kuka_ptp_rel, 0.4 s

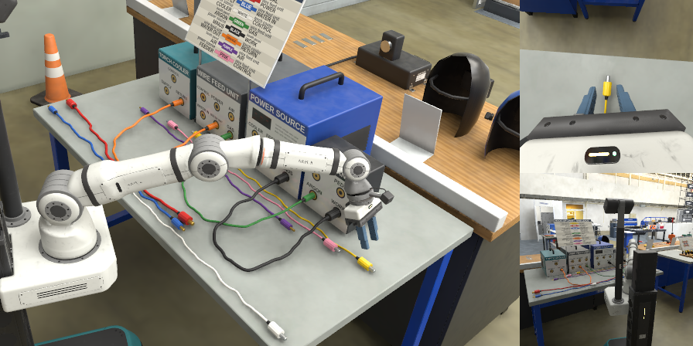R joints 19 64 33 -16 66 47, 814 -314 100, 20 -34 -92, -87 -48 -1, 37. Torso joints 459. Base. Camera 35 -1289 1162, 33 74 -59, 93 -36 7

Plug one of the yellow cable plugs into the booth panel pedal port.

PTP_REL {A1 -0.14, A2 0.60, A3 3.66, A4 -1.08, A5 -4.60, A6 10.55}
GRIP(32.4)
